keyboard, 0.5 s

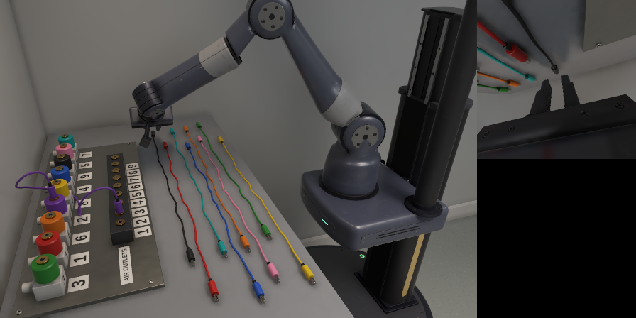R -254 450 1025, -20 65 74, -97 0 -26, 21. Base. Camera 498, 0 48 88, 100 0 0

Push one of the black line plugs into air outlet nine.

> a3 f14 w16
